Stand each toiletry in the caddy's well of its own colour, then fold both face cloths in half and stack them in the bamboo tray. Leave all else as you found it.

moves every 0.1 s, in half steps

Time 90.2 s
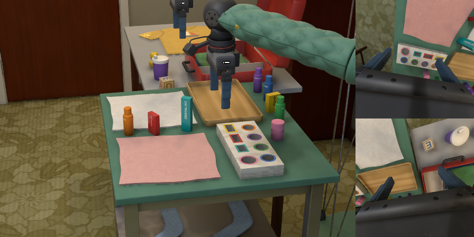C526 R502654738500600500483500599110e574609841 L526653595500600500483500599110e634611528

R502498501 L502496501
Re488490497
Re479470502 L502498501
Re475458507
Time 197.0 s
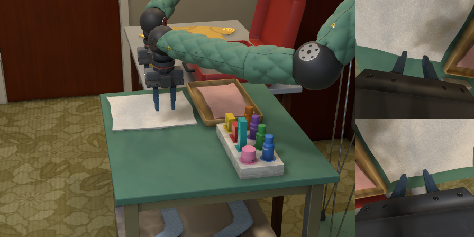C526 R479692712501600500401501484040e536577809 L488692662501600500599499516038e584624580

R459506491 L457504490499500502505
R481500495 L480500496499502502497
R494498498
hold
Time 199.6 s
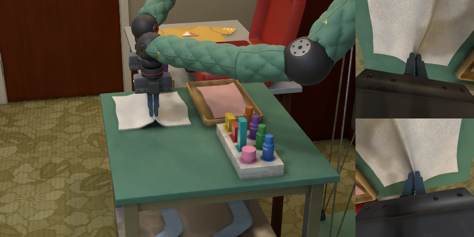C526 R474694711500600500401500486004e535580806 L481694661500600500599500514004e581623584

R506412500e490460506 L505412497
R504412501 L503412497
R502414499 L502416499
R501418498 L502422499
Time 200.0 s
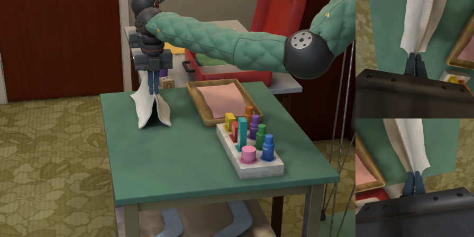C526 R474675711499600500401499486004e534570811 L482675661500600500599500514004e579618579

R501432498 L500430500
R501444498e491478493 L501444498
R504468499 L503470497
L503486497
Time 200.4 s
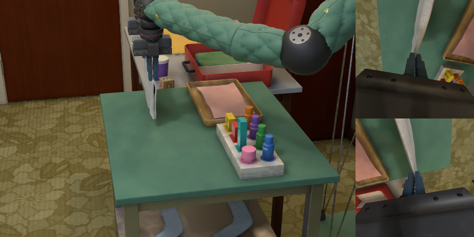C526 R474666711500600500401500486004e534564813 L481666661500600500599500514004e578614578

hold
hold
hold
R516496502 L516496502
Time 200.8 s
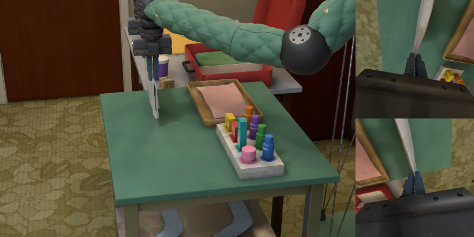C526 R474666711500600500401500486004e534564813 L482666661500600500599500514004e578614578

R532494505 L534494505
R550492508 L552492506e512506489
R564490510 L566492510500498500500
R578490512501498498500 L580492512
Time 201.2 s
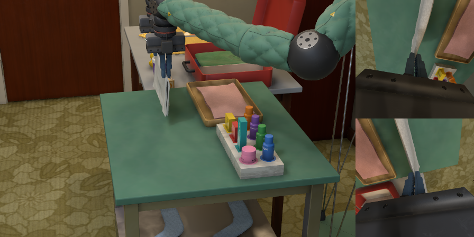C526 R485665713499600500401499486004e537563819 L493665663500600500599500515004e581616573

R587490514501496498500e514500525 L589492515
R587492514e514496525 L590492513
R584494513 L588496512501498498500
R578500512 L580500512
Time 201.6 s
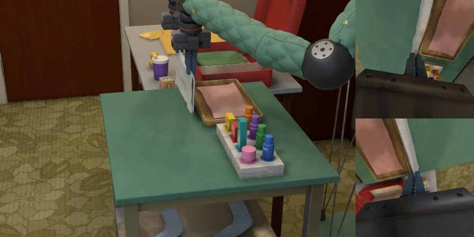C526 R504664716500600500401500484004e542562827 L512664666500600500599500516004e589620568

R571508512 L573508512501498498500
R561520511500498500500 L562520509500498500500
R556532508 L556532508
R552540506e503522497 L552540506
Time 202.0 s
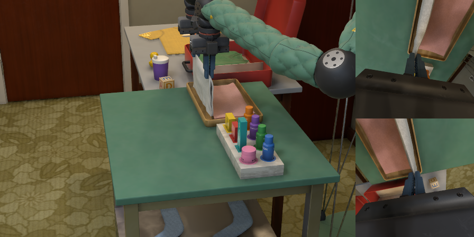C526 R516670719500600499401500483004e545566832 L525669669500600500599500517004e596625565

R550542506 L550542506
R550540506 L552542506
R552538508 L554538507
R554536509 L554538507
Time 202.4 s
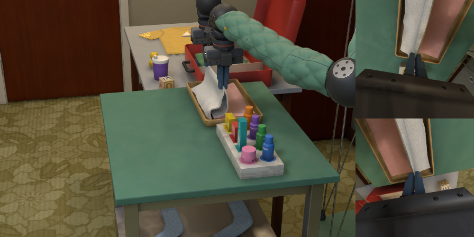C526 R527679720500600499401500483004e548570833 L536679671500600500599500517004e602630564

R554538507 L554538509
R552540506 L552540506
R550542506e504526493 L550542506
R548542507e502522492 L548542505
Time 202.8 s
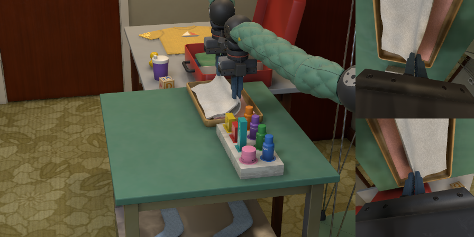C526 R538688722500600499401500483004e550576834 L547688673500600500599500517004e609634564

R546542507e504526493 L546542505
R540538505 L538538505
R528526504 L528528504
R518514503 L518514501
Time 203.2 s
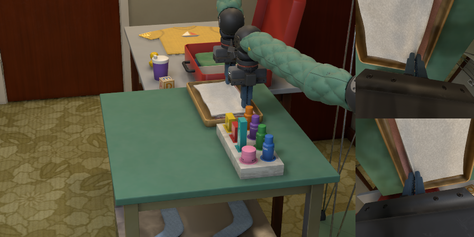C526 R545696724500600499401500483004e552581834 L554696674500600500599500517004e614638563

hold
hold
L501498498
hold
hold
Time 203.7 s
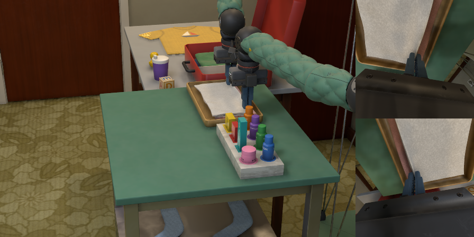C526 R545696724500600499401500483004e552581835 L554696674500600500599500517004e615638563

R502496499502500501518 L502496499500500500518
hold
R502498499 L502498499
hold
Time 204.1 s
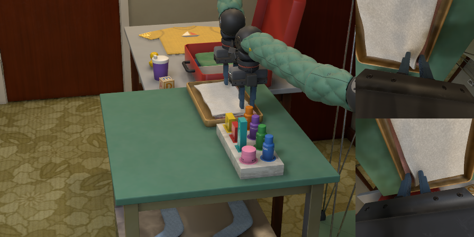C526 R545696724500600500401500483022e552581834 L554696674500600500599500517022e615638563

hold
R502478499 L502478499
R502452499500498500505 L502452499500500500505
R502426499 L502426499
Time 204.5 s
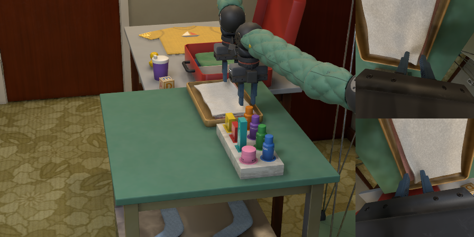C526 R545691724500600500401500483027e552579836 L554691674500600500599500517027e614637563

R504406499500500500525 L504406501500500500525
R516396500e500450521 L516396502
R531394502500500500521e502448521 L530394504500500500521
R550410506 L550412506
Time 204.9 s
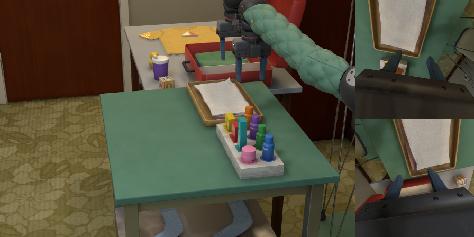C526 R548670724499600500401499483069e553569841 L557670674500600500599500517069e609633561

R566428508 L566430510e473468484
R566452510 L564452510e459450476
R554468509 L552468506e462452479
R534484503 L534484503e477470487
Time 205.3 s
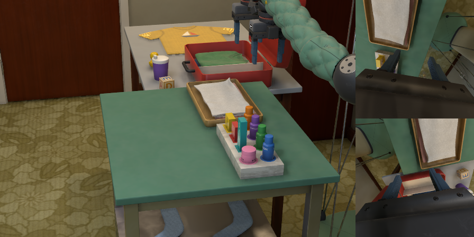C526 R561659726499600499401499483069e557565846 L569659677499600500599501517069e603625558

L516494501e489486495
hold
R502498499
hold
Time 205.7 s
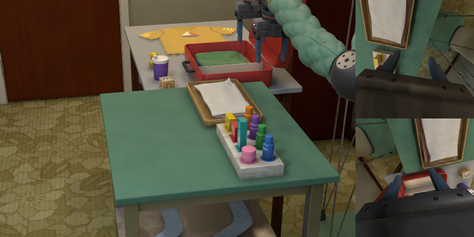C526 R562658726500600500401500483069e557565846 L571658677500600500599500517069e602623557

hold
hold
hold
hold
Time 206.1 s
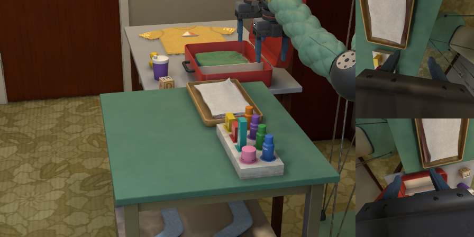C526 R562658727500600500401500483069e557565846 L571658677500600500599500517069e602623557

hold
hold
hold
hold
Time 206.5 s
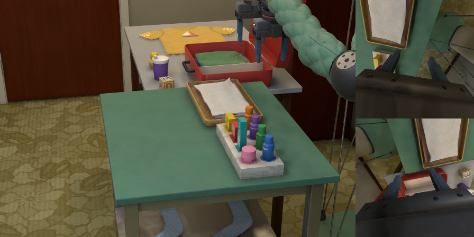C526 R562658727500600500401500483069e557565846 L571658677500600500599500517069e602623557

done
